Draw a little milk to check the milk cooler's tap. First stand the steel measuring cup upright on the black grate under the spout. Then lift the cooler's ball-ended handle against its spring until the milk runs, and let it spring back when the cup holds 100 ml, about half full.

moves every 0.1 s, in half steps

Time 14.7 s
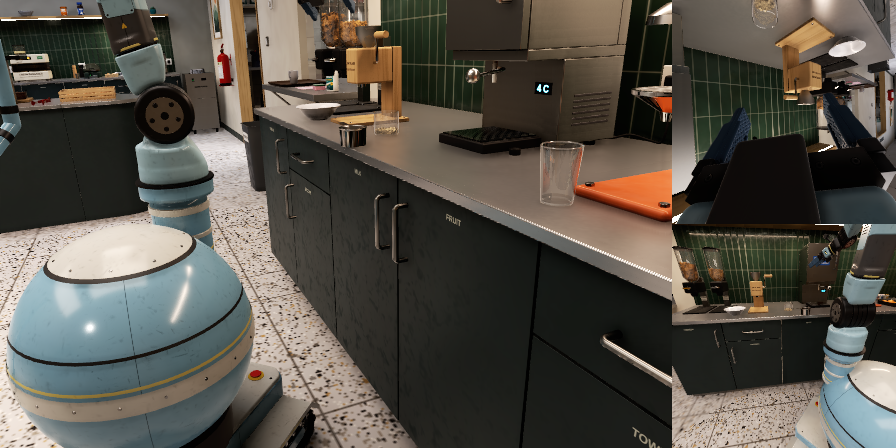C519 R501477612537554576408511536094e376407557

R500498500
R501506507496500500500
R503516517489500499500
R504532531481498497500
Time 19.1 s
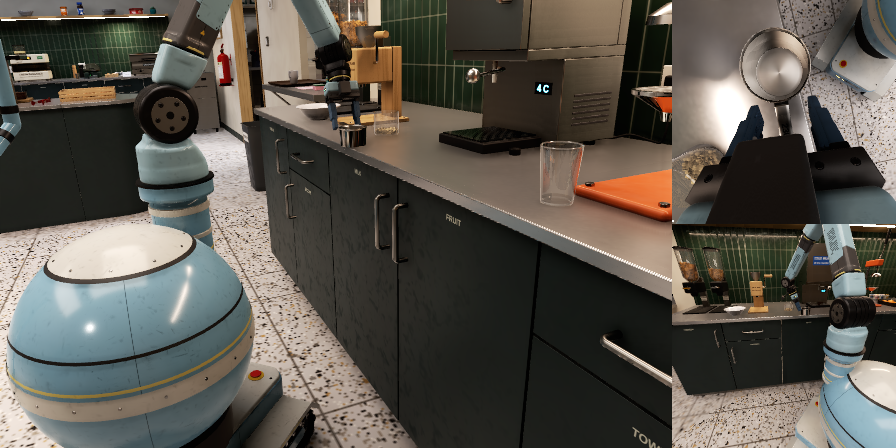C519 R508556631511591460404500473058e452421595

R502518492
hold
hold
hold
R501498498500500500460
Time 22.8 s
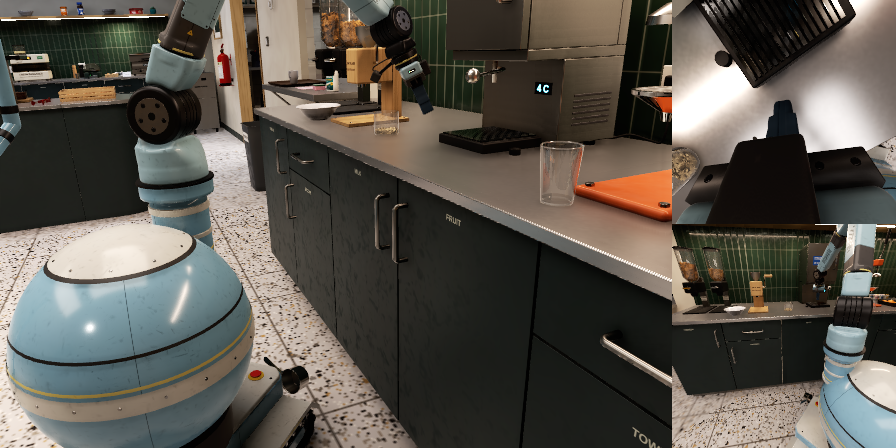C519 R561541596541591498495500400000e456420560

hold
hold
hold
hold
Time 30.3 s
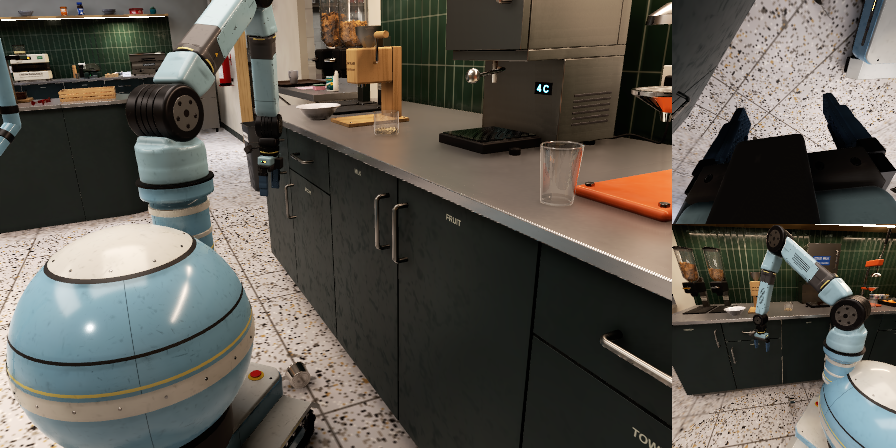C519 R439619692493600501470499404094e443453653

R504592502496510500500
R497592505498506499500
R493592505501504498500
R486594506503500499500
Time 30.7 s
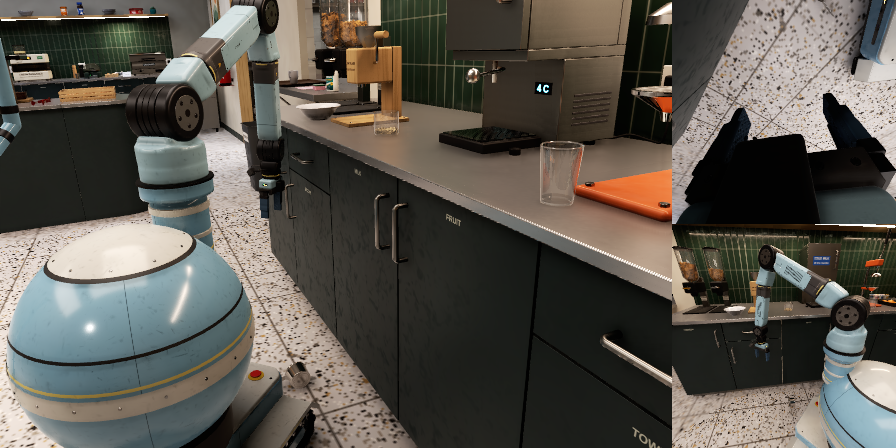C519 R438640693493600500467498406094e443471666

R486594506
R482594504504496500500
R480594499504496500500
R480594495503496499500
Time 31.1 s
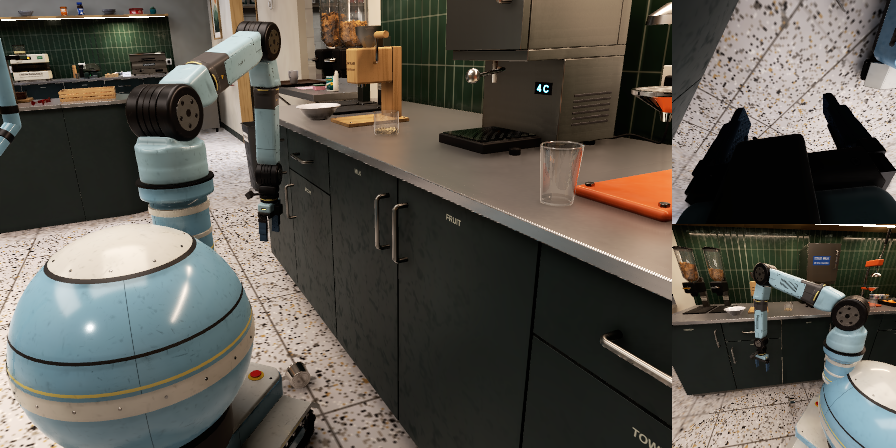C519 R434662694493600502469500405094e442491675

R479592492503496499500
R481592488504496497500
R481590484504496497500
R479588480504496497500
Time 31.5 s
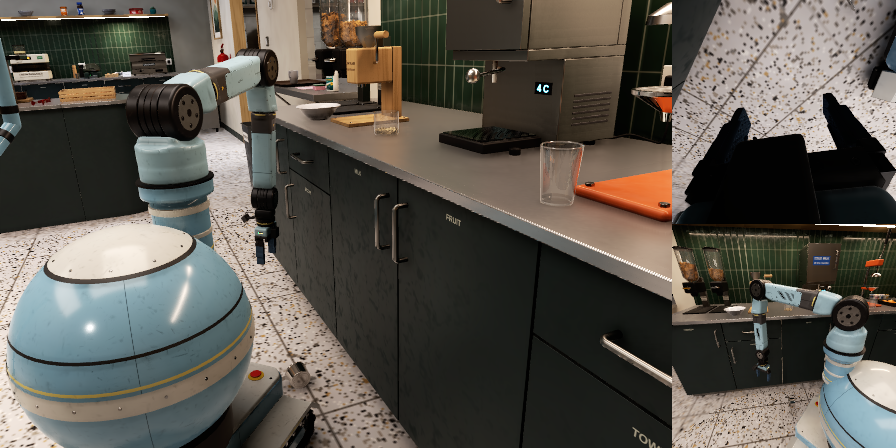C519 R430683691494600504472502404094e438510682

R482586478504496497500e491588513
R481584475504494497500e491588509
R483580471e485584508
R481576470502496496500e481580506
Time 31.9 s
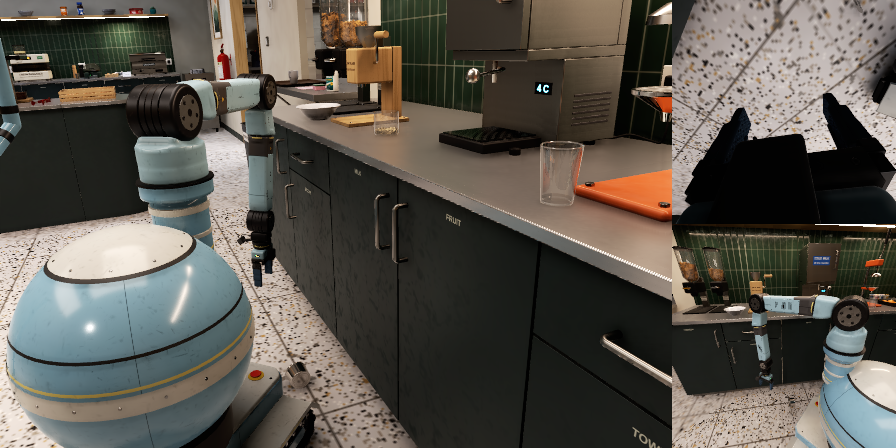C519 R426701685496600505475504403094e436529684

R485572468502496496500e483578503
R485570468504494497500e479576501
R486566466e480572499
R487560464502496496500e482568496
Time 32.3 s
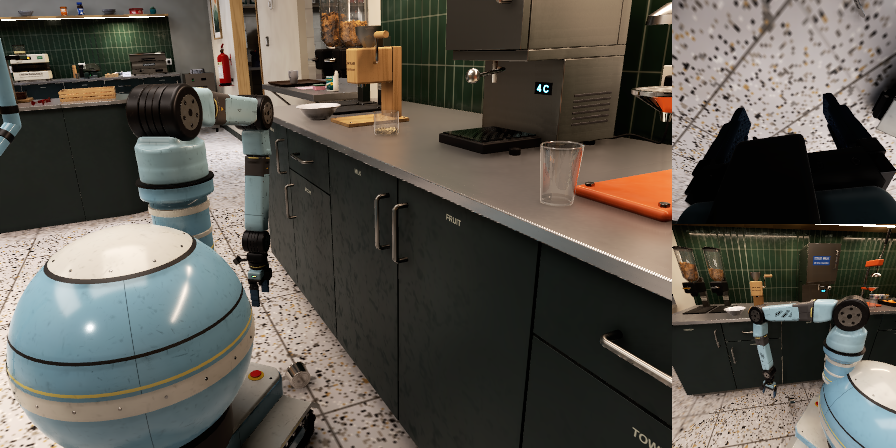C519 R423717678497600507479506402094e431546684

R488556465502496496500e483564494
R487552467502496496500e483560494
R488548465502496496500e484556492
R492544467501496498500e484552492
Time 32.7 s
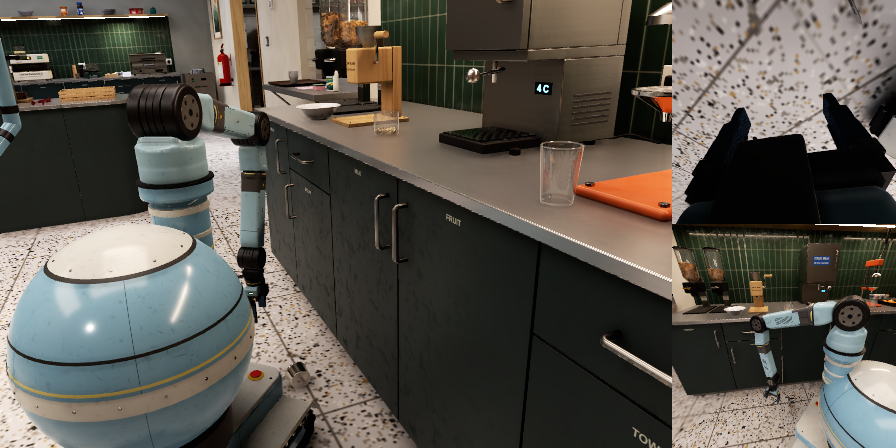C519 R421727672499600508482507402094e428559683

R493540470501496498500e487546491
R491534473
R493530474501498498500
R495526475501498498500
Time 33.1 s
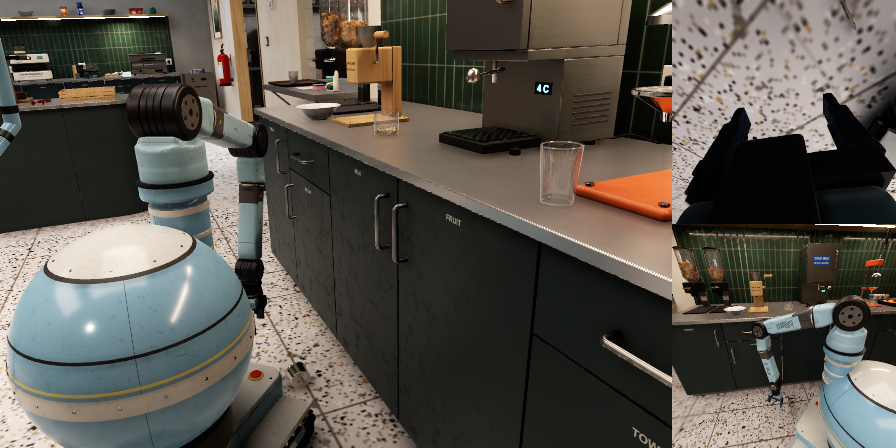C519 R419737665501600508484508402094e426568681

R495520479501496498500
R496516482501498498500
R497514487501498498500
R497510492
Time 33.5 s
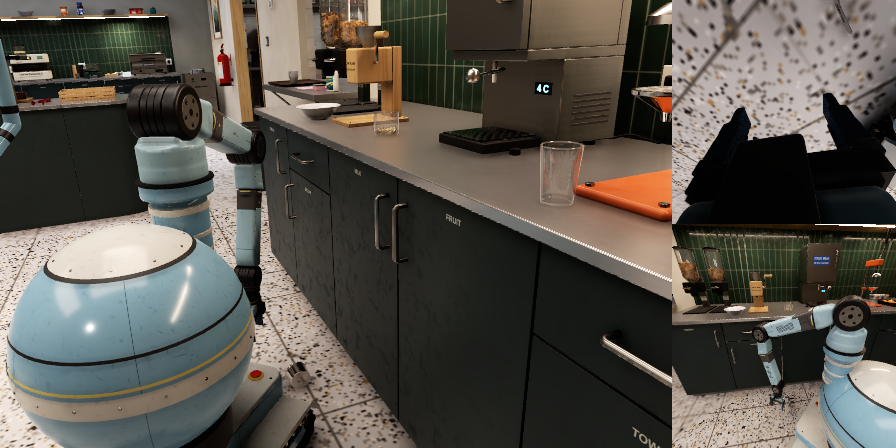C519 R418741662501600508486509401094e424573680

R498504495
R500500496
hold
hold
hold
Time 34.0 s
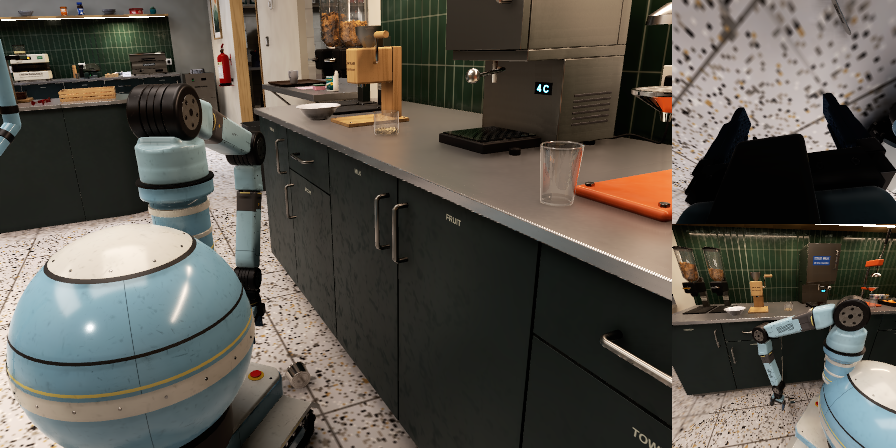C519 R418741661502600509486509401094e423574679

R507500490500494500500
R516506477498488499500
R527514460498478499500
R538518447497470501500
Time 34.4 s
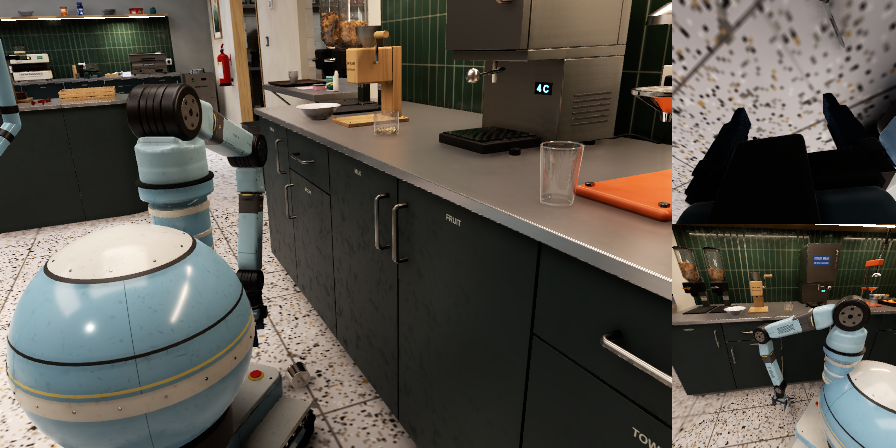C519 R422743656501600508495508400094e425577678

R543522437497468501500
R546524436497466501500
R546524436497464501500
R549524437496464500500e522536473
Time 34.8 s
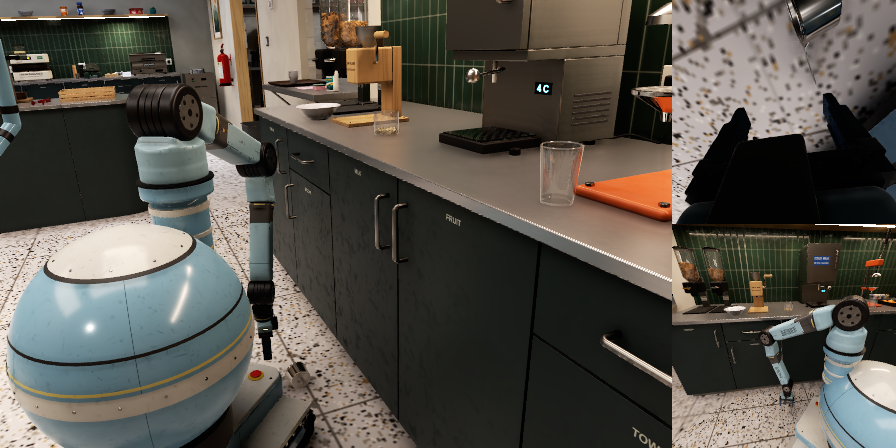C519 R432749642499600506521506402094e433584672

R553528444496468500500e523538471
R556532454497472501500e530538468
R553532470497480501500
R550530489498488499500
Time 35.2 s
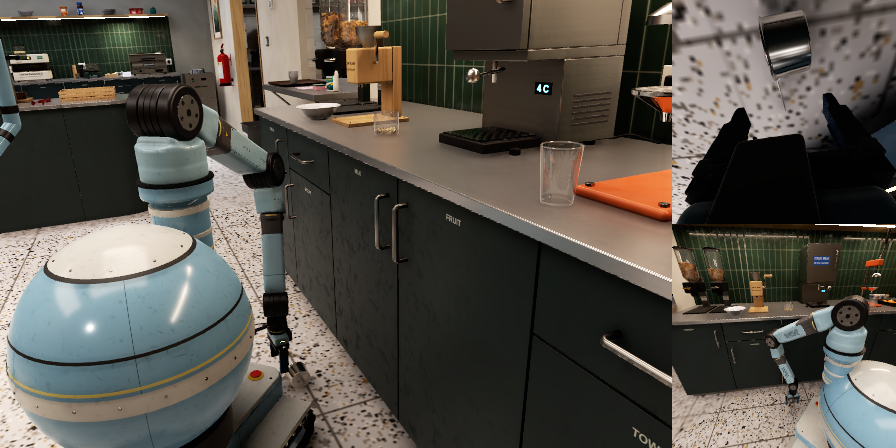C519 R443756633497600503541504409094e440591666

R545526500
R538524508
R535522511
R533522510500500500500
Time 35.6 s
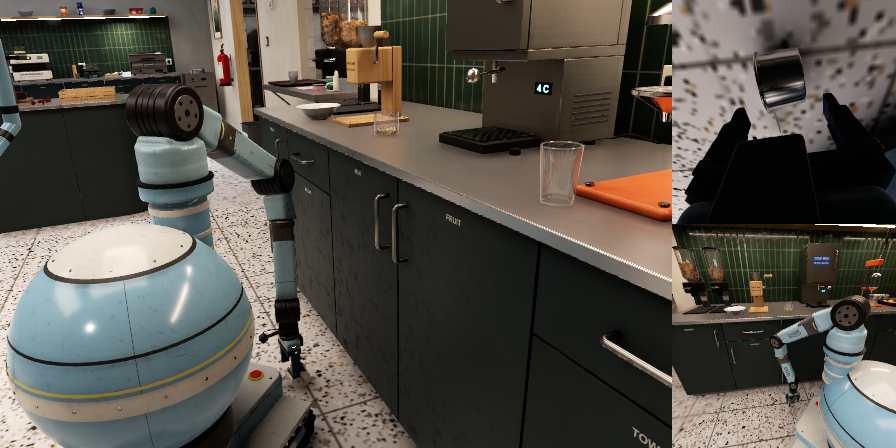C519 R452762634497600502543503410094e447595659

R531520509
R525516508e541512467
R515508505e533506474
hold
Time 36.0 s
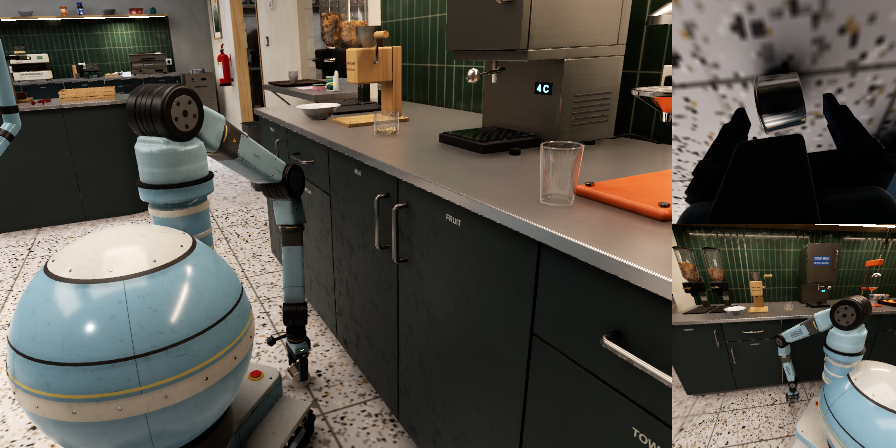C519 R457766636497600502543503410094e455598653

hold
hold
R500498500500500500460
R500498500500500500460
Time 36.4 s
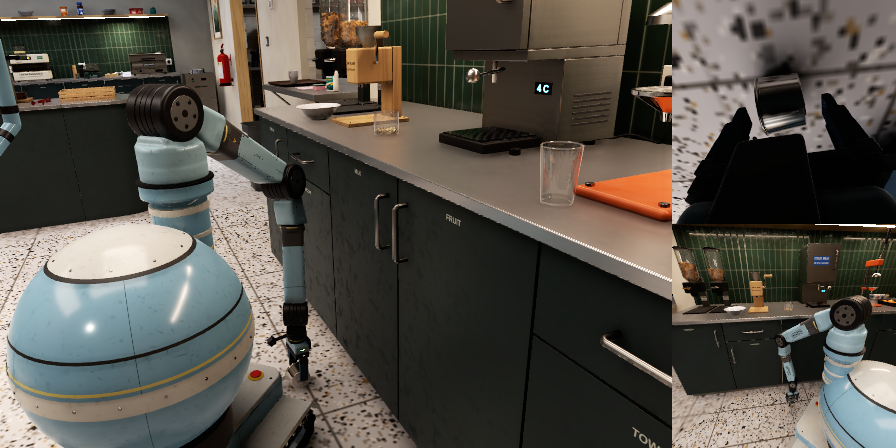C519 R457766636497600502543503410086e456598653

R500496500500500500460
R500496500502500501460
R500498500502500501460
R498498499500500500460
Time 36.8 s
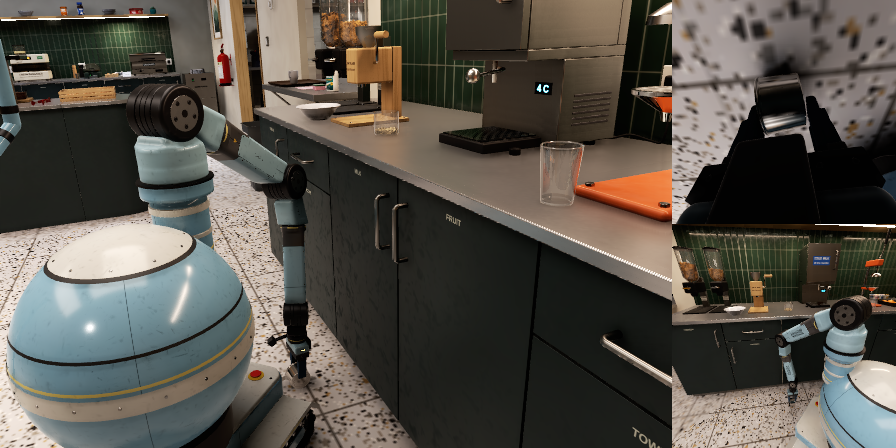C519 R457766636497600503543504410052e456598652

R498498499500500500460
R500498500500500500490
R500488500500500500490
R498472499500500500490
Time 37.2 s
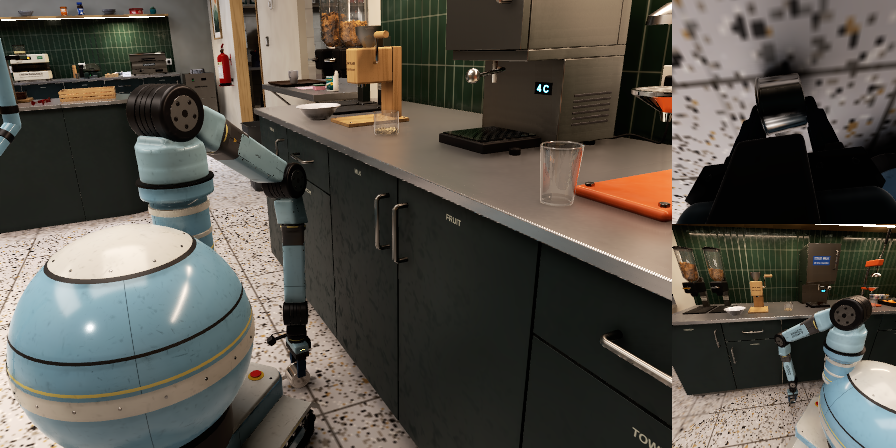C519 R457765636497600503543504410051e456597653

R488456501501498498500
R475442505499496497500
R453438513499494497500
R433440522500490496500e401460573
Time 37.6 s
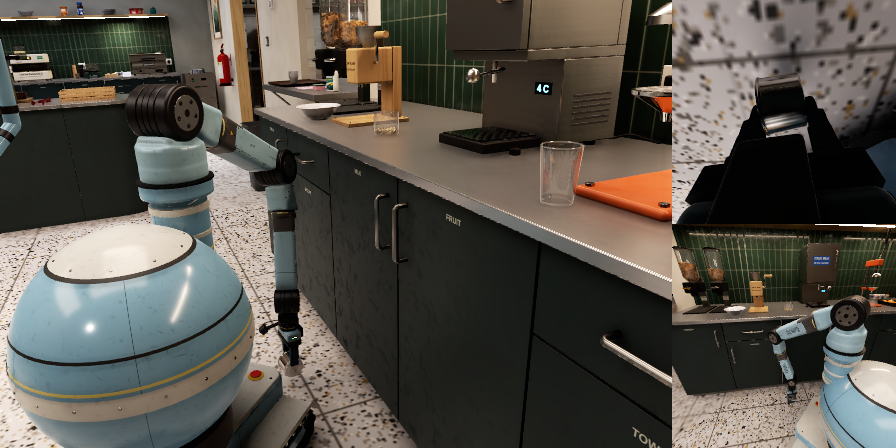C519 R450753637499600503546503411051e449588663

R419446531503486495500
R419448540503484495500
R426448550504482496500
R430450559506480496500
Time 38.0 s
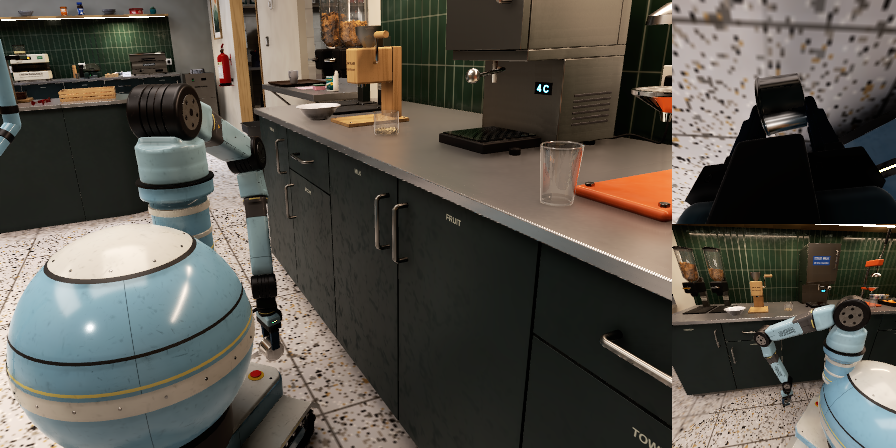C519 R433742647502600506557503418051e423579677

R433454563505480498500e404456535
R436456564505482498500
R447462556505484498500
R462472541503486499500
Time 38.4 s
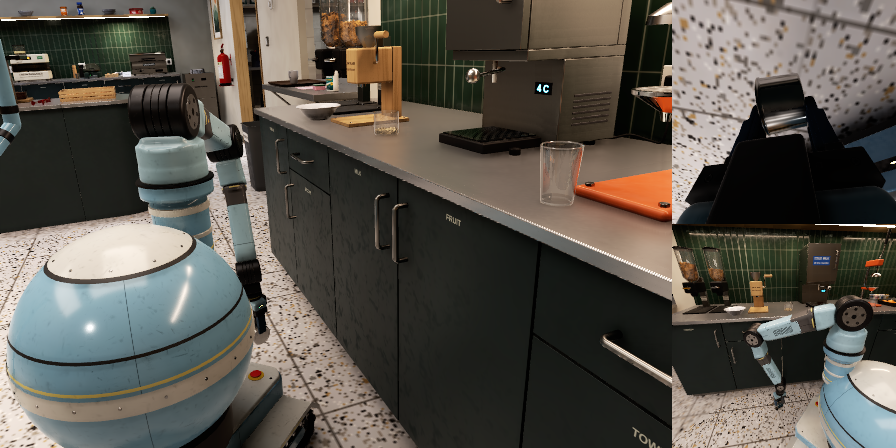C519 R420734659503600510568505427051e405570683

R477482524503492499500
hold
hold
R500496500
hold
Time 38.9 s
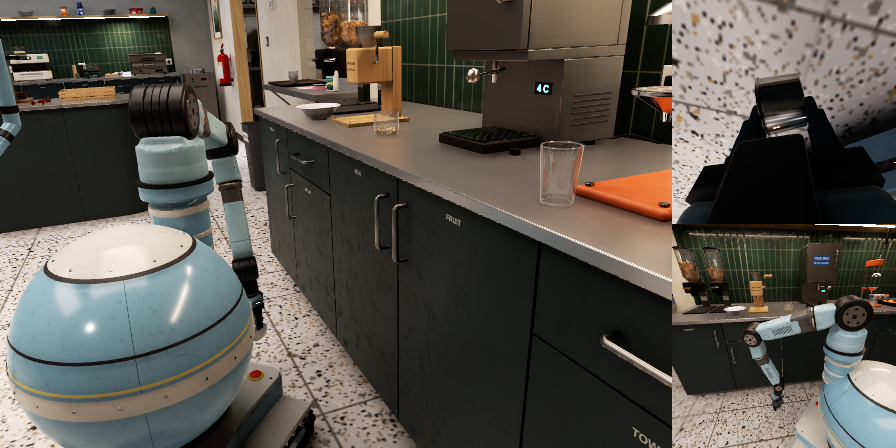C519 R418733661503599510569506428051e401568684

hold
hold
R502498501
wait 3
R500496500
R499494502
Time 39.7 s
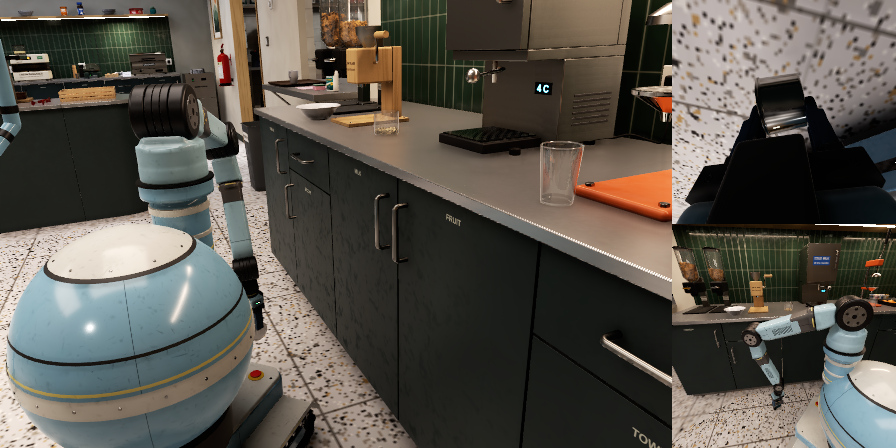C519 R419733662503599510569506428051e401568684

R499490506
R499488511
R499484515
R497480519
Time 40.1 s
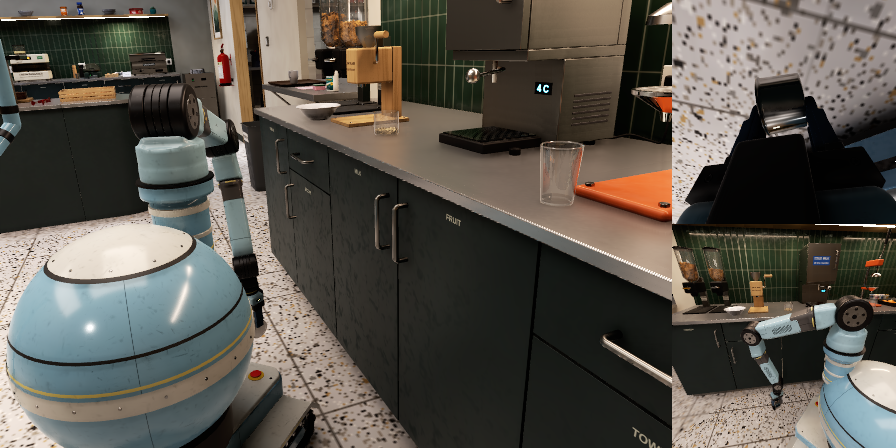C519 R418731663503599510569506428051e401565685

R497474523
R497470528
R496466531501500498500
R495462533
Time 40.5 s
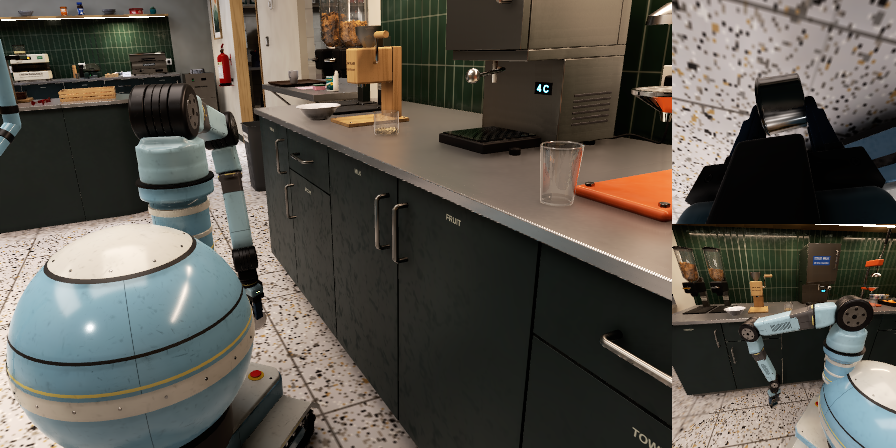C519 R418725669503599511569506428051e401559687

R495458538503500499500
R496454540
R494448544
R493444546503500499500e503442508
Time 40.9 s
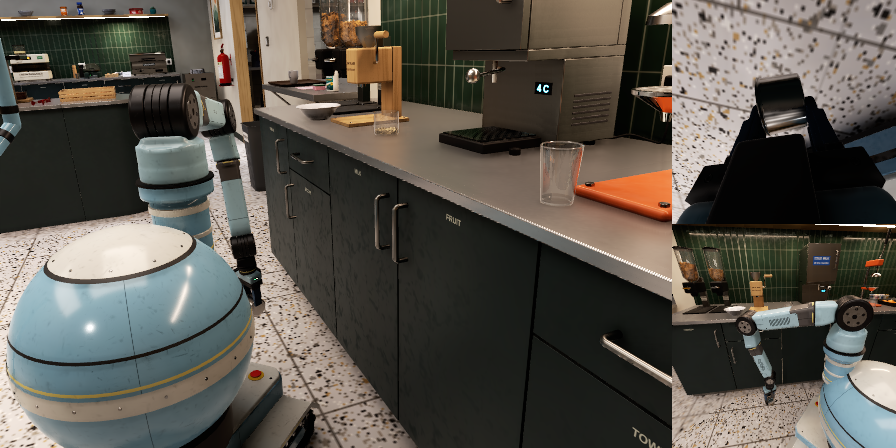C519 R416716678503599512569506428051e400548689

R493440546e499440506
R493436546501500498500e496434504
R490430547503500499500e494430504
R490426547503500499500e495428502
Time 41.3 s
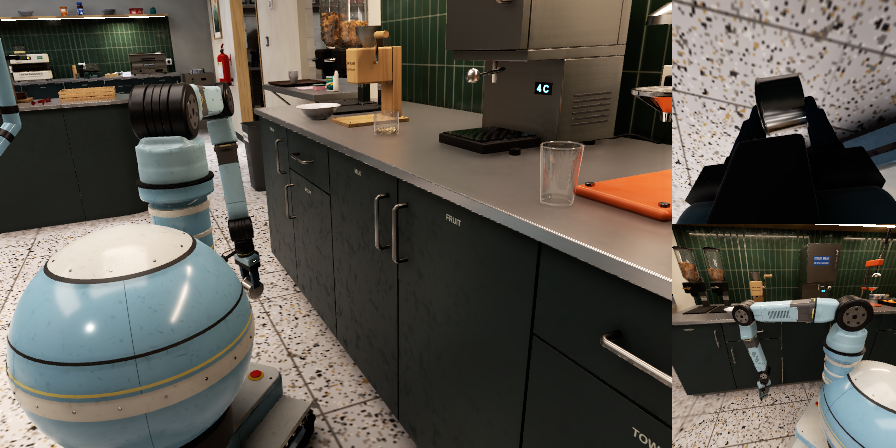C519 R414702688504599514569507428051e399534690

R489422548503500499500e494424499
R487420547501500498500e490422497
R487416545504500497500e489420495
R487412545e489416490
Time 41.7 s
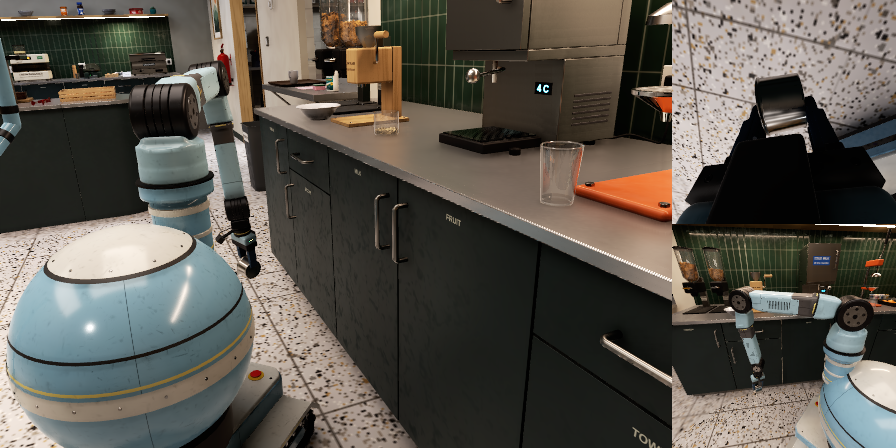C519 R412685699506599516569507428051e397516689

R487408540503498499500e488414487
R487404540503498499500e487412482
R487402536502498496500e486412479
R486400533502498496500e486412475
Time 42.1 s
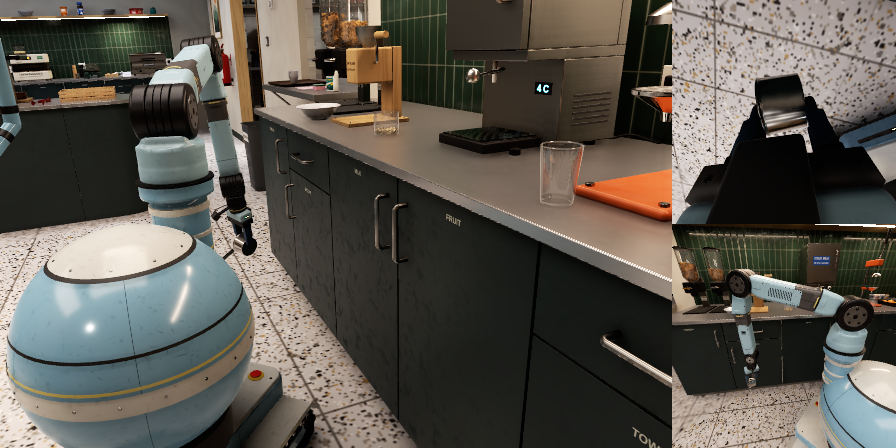C519 R409665707507598518570508429051e394497686

R484400528503498499500e485412472
R483398525503498499500e483412467
R482398522504498497500
R484396519504498497500
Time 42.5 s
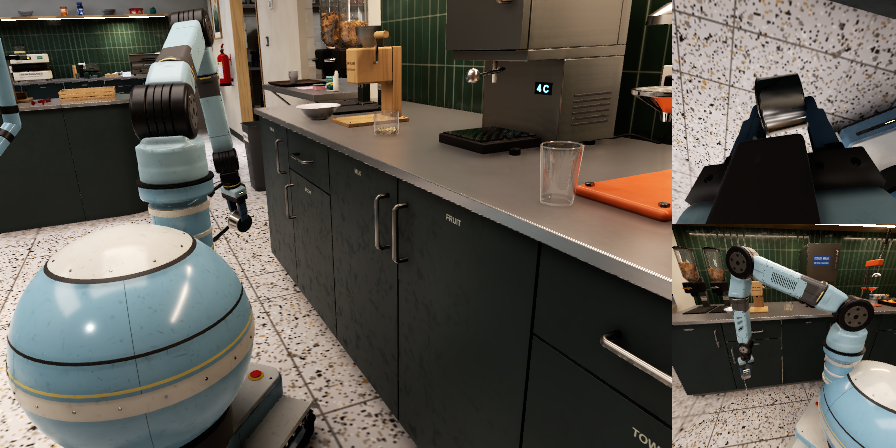C519 R405644713508598520572508431051e390478678

R485396513503498499500
R486398511503496499500
R494398508503496499500
R503398508504496497500
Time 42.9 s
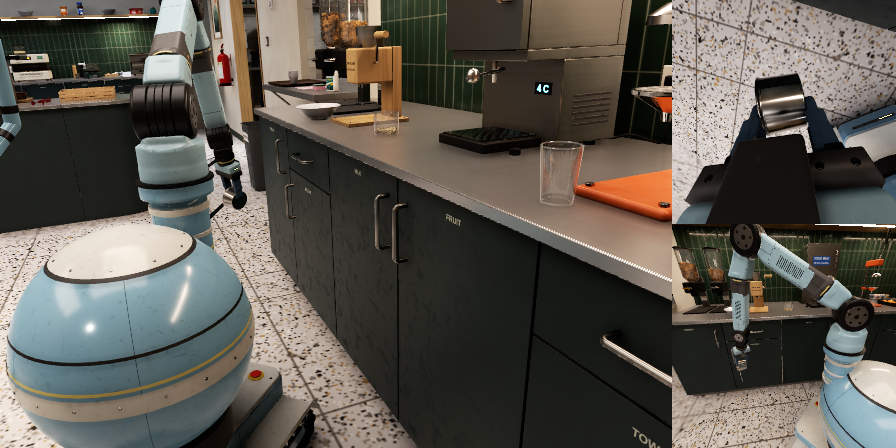C519 R403622716508597522573509433051e389459668

R513400506504496497500
R521400504503494499500
R530400504503494499500
R531404500503494499500
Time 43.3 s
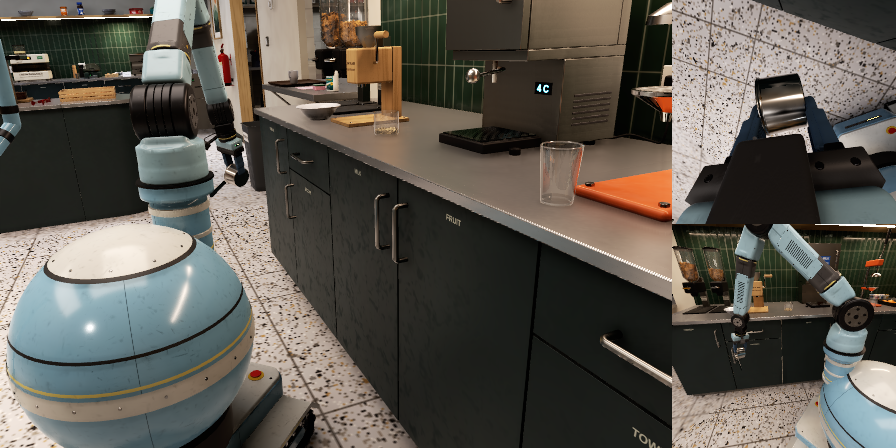C519 R407600717509596525576510436051e394443655

R530408497503494499500e524442438
R532408494503494499500e521444436
R530412490503496499500e521448435
R529416487503496499500e521452435
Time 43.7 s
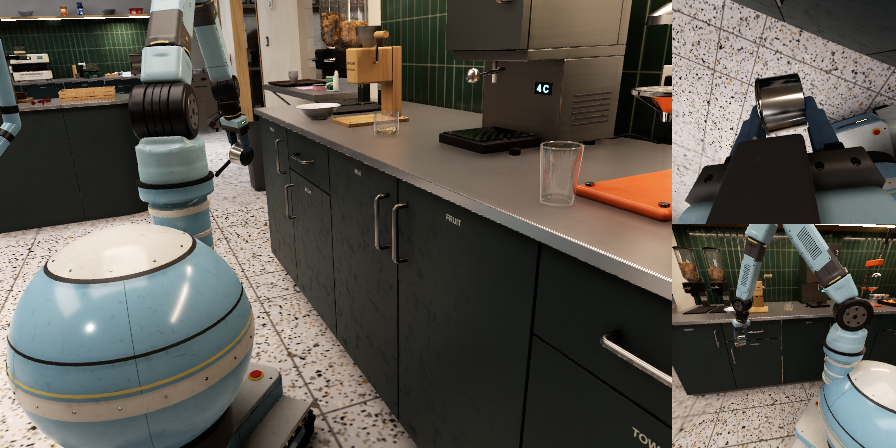C519 R414581716508596528579511439051e399431641

R525420486503496499500e519456436
R524422483503494499500e516460436
R522426482501494498500e515462438
R521430481501496498500
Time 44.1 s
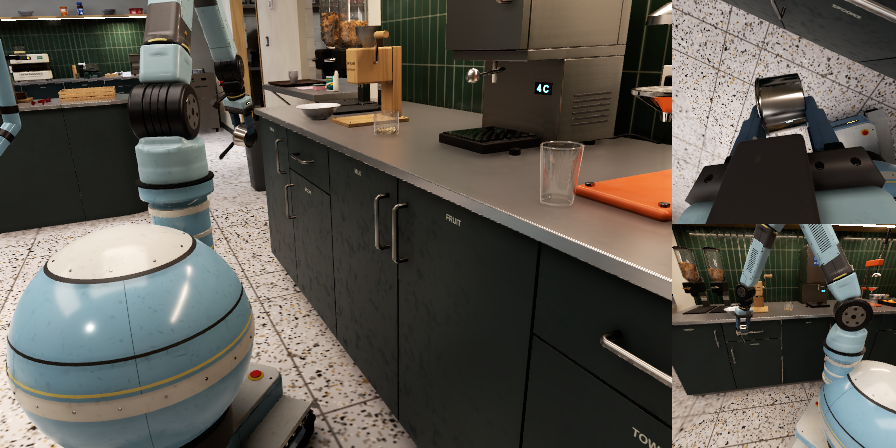C519 R419565712508595529581511443051e403421627

R519434480503496499500
R517440479503496499500
R515444479503496499500
R514448480
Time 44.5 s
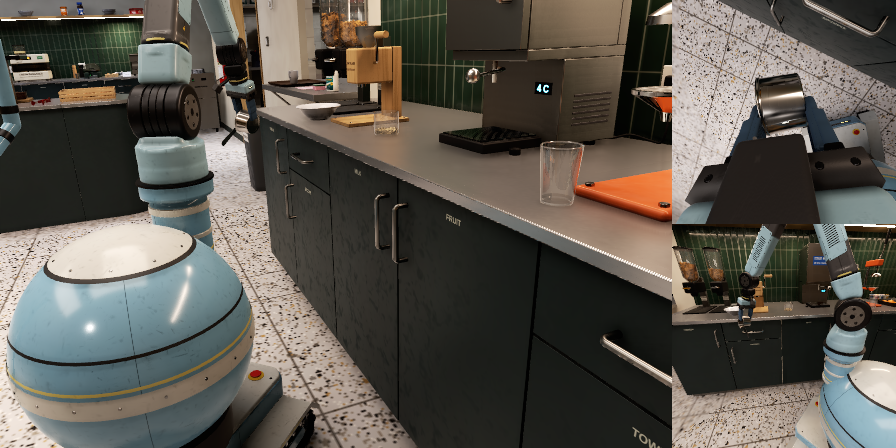C519 R423554709508595531583511445051e405415614

R512452481501496498500
R509458482
R509460482503498499500
R508466484502498501500
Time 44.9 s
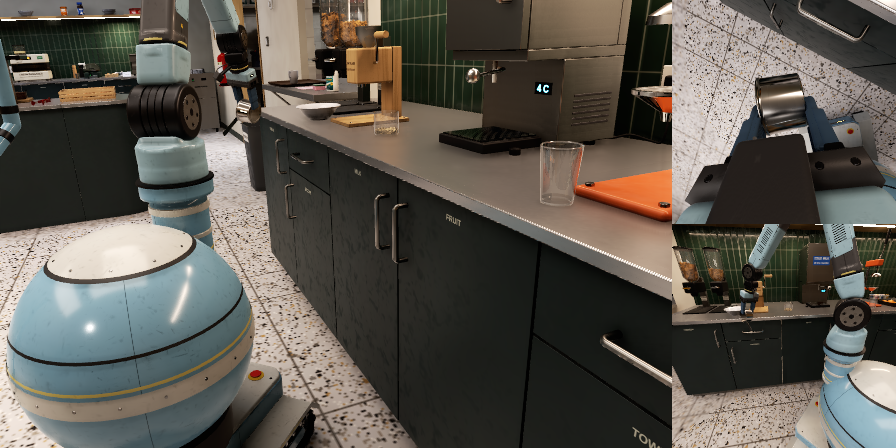C519 R425543704508594533584511447051e405412605

R507470486
R506476487500498500500
R504480488
R502484492
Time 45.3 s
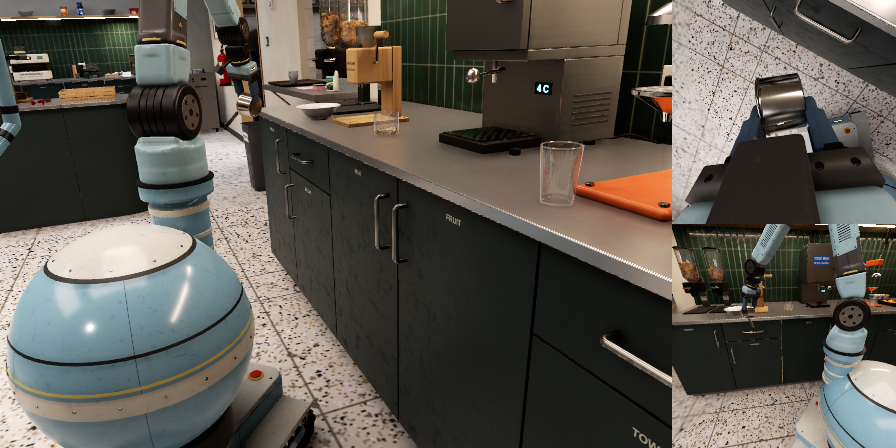C519 R427538702507594533585512449051e406410600

R500488496
R502492496
R501496498
hold
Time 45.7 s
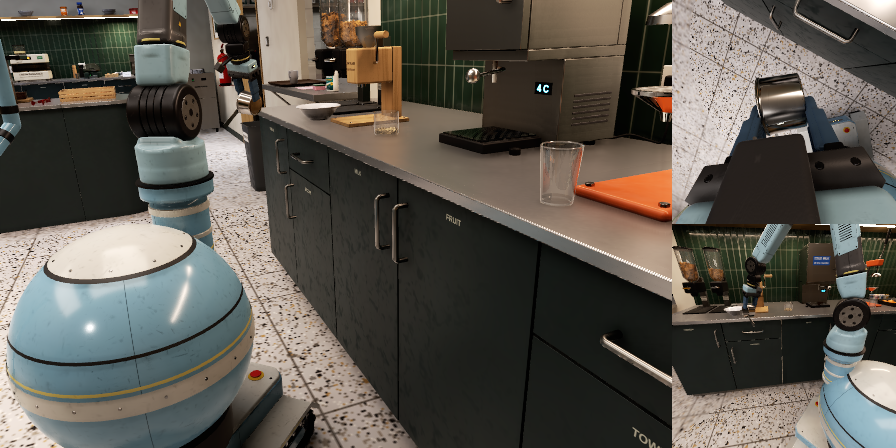C519 R427537701507594533585512448051e405410598

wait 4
R499496497
hold
hold
hold
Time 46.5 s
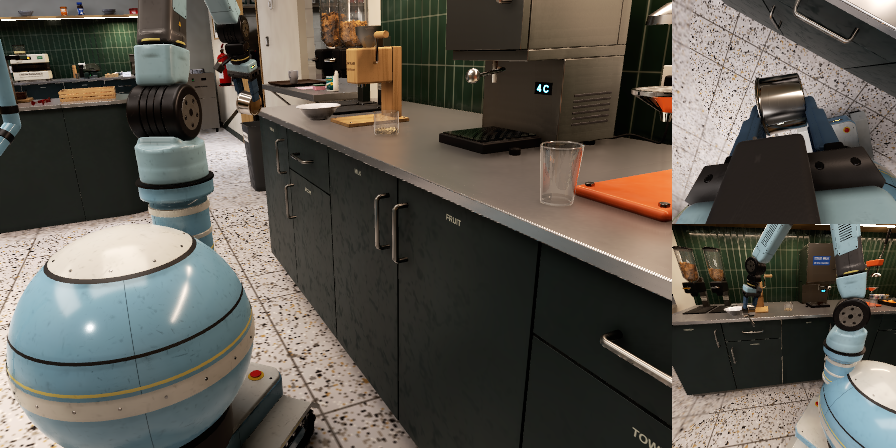C519 R427537701507594533585512448051e405410598

R513496488500506500500
R530492475498512504500
R552488459496520507500
R570486445494528508500
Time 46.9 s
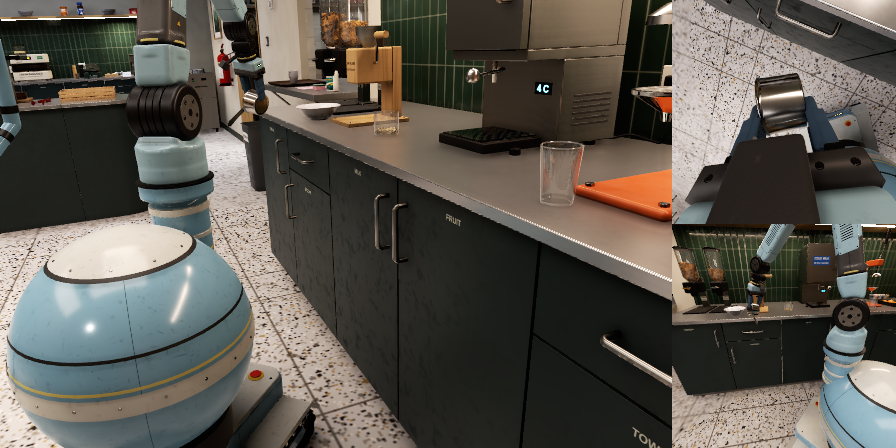C519 R433536696507595531580513441051e406409595

R583486437494532508500
R587486434494530508500
R588486432495528506500
R585486433493528505500
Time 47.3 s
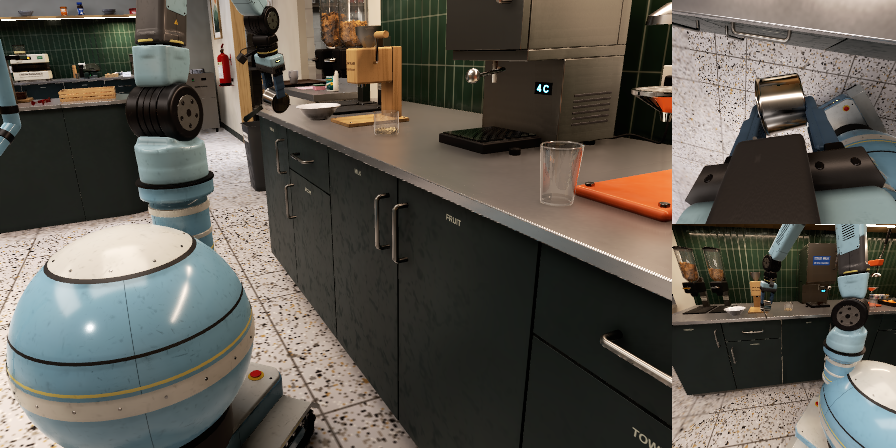C519 R454533680508597524562514423051e408408589

R586486431493528505500
R588488432495526506500
R588490432495524506500
R587490434495524506500
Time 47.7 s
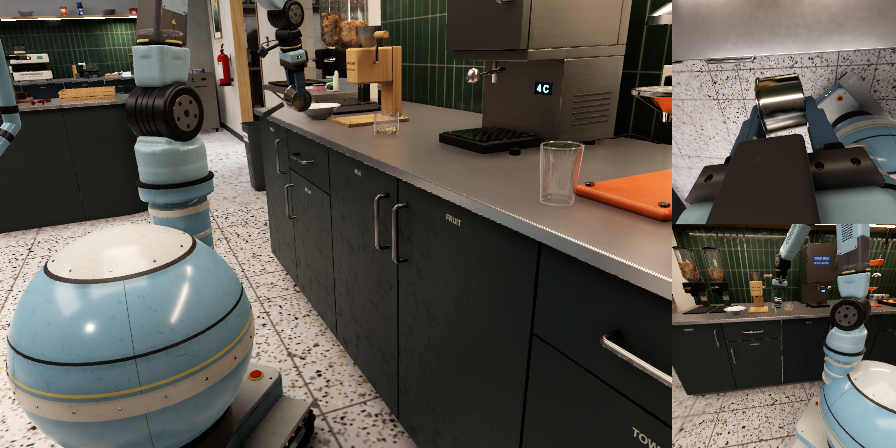C519 R473531666507598519545513412051e411407586

R587490434495526506500
R588492432495526506500
R587496434495524506500
R587496434495524506500
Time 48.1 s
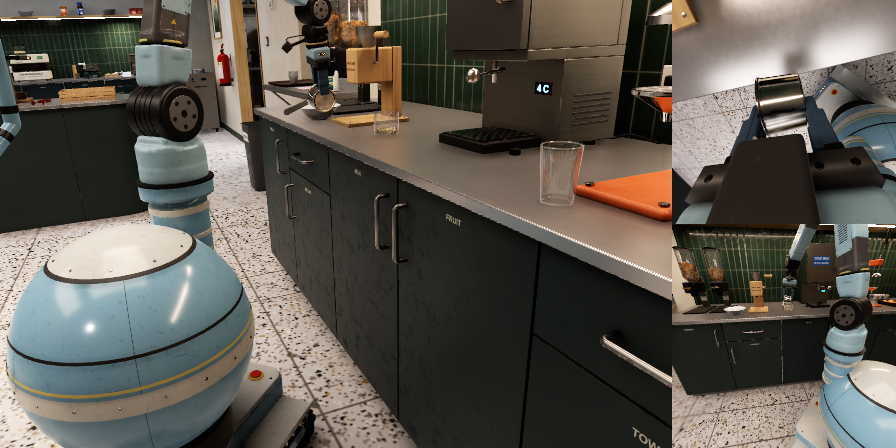C519 R492530652505599514527512404051e416408587

R585498433495526506500
R586498431495526506500
R587502434495526506500
R587504434494528508500
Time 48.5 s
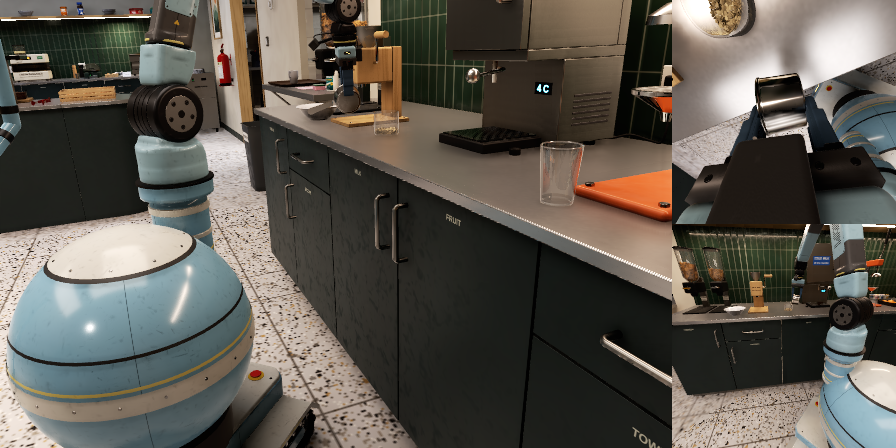C519 R509531639502600510509509401051e425411591

R585508433492528507500
R585512433492530507500
R582518434494532508500
R581524437494532508500
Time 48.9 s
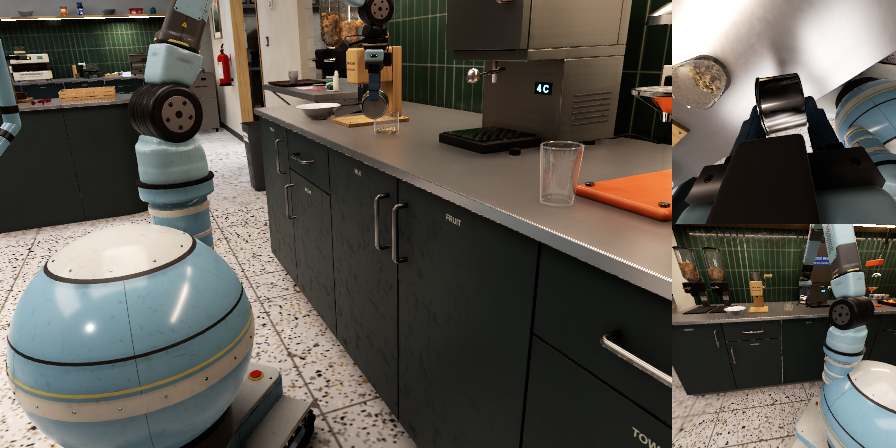C519 R530535623497600504483503402051e438416597

R573530443494532508500
R562536453495528506500
R545536464496516504500
R530532475
